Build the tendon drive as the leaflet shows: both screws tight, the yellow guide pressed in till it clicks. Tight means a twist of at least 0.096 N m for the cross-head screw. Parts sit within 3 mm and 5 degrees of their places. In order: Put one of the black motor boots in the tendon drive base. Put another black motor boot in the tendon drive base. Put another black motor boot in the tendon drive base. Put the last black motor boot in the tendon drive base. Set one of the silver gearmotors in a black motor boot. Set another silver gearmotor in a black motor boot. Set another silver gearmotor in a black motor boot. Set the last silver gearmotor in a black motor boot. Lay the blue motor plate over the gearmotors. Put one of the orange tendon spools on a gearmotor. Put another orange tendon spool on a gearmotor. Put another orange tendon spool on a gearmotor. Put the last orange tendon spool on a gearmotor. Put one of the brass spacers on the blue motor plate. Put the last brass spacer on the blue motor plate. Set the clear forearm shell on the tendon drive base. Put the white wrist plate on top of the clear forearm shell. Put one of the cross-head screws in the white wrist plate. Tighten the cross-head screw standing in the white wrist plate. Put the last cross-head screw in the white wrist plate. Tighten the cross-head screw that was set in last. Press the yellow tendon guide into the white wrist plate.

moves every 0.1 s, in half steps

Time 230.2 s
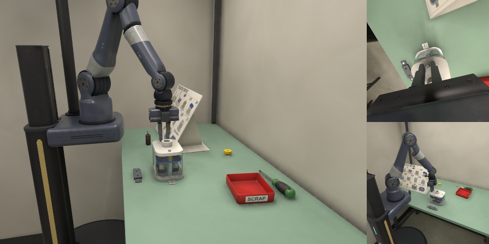C516 R482590493499600500594500533017e444458513

R498500501500396500500
R500498500500436500500
R500498500
hold
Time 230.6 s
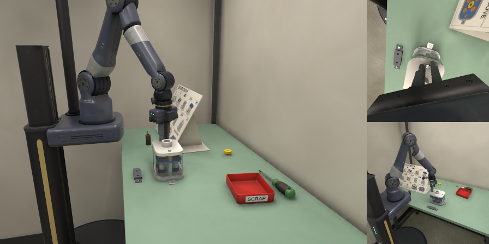C516 R482590493500600501567500574017e444458513

R498500501500500500483
hold
hold
hold
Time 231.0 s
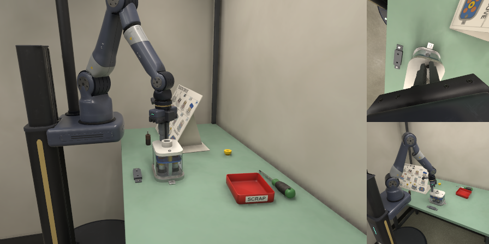C516 R482590493499600500567500575010e444458513

R500500500500508500500
R500500500500546500500
R500500500500588500500
R500500500500608500500
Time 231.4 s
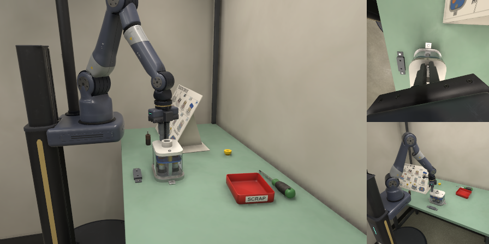C516 R482590493499600500588500548010e444458513

R500500500500608500500
R500500500500610500500
R498500501500610500500
R498500501500610500500
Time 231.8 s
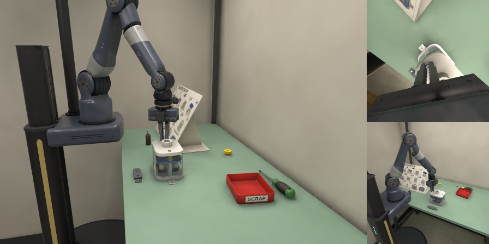C516 R482590493500600500595500468010e444458513

R498500501500610500500
R498500501502610499500
R498500501502612499500
R498500501501612502500
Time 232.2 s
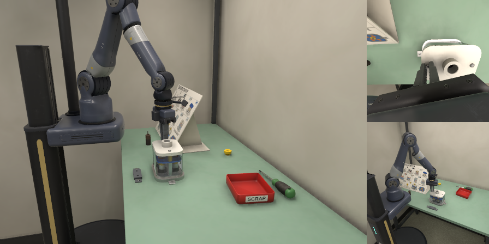C516 R482590493500600500541500409010e444458513

R498500501501610502500
R498500501500610500500
R496500501500610500500
R496500501502608499500
